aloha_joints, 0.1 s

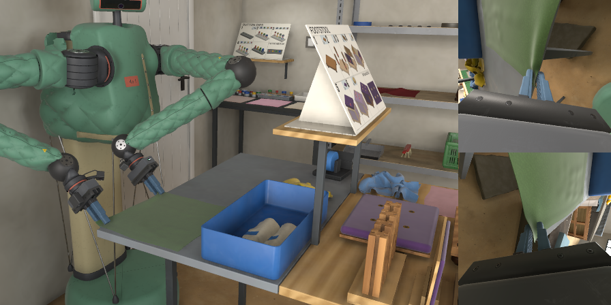R joints 83 110 -126 139 4 -34 -15, 426 -530 806, 72 -1 -70, 70 0 72, 11. L joints 92 -17 -123 119 -134 97 55, 427 -257 806, 72 -1 -70, -70 0 -72, 11. Torso joints 662. Base. Camera 1311 -1423 1385, -44 85 -28, 88 47 2
[1.605, -0.299, -2.140, 2.075, -2.343, 1.698, 0.968, 0.10, 1.444, 1.915, -2.199, 2.433, 0.069, -0.597, -0.261, 0.10, 0.662, 0.000, 0.000, 0.000]

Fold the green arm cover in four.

[1.610, -0.290, -2.131, 2.076, -2.332, 1.688, 0.954, 0.05, 1.423, 1.911, -2.166, 2.432, 0.111, -0.597, -0.282, 0.05, 0.661, 0.000, 0.000, 0.000]
